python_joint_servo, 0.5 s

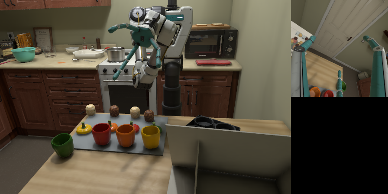R joints 36 -2 -23 114 -30 -85 107, 715 -183 391, 92 -26 -28, -22 -96 16, 175, tips 0 -96 200, 83 48 200, -83 48 200. Torso joints 454. Base. Camera 1356 -89 544, -91 -7 -40, -5 100 -4
arm.servo_j([0.626, -0.040, -0.403, 1.988, -0.524, -1.485, 1.867])
arm.gripper.move(0.175)
arm.move_thumb(0.000, -0.096, 0.200)
arm.move_index(0.083, 0.048, 0.200)
arm.move_middle(-0.083, 0.048, 0.200)
torso.move(0.454)
base.move(0.000, 0.000, 0.000)

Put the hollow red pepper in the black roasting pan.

arm.servo_j([0.675, -0.203, -0.002, 1.881, -0.459, -1.888, 2.056])
